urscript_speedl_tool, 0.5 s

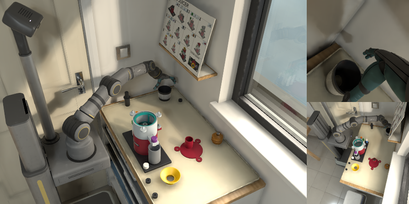R 65 1080 1522, 4 100 2, 89 -4 44, 81, tips 13 -30 91, 18 109 91, 3 108 93. Base. Camera 1177, 0 62 78, 100 0 0

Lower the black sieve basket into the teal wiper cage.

speedl(in_tool([-0.001, 0.005, 0.023, 0.00, 0.00, 0.00]), a=5)
rq_move(0)
set_thumb([-0.001, 0.022, 0.015])
set_index([0.000, -0.026, 0.018])
set_middle([0.000, -0.025, 0.019])
set_base([0.000, 0.000, 0.000])
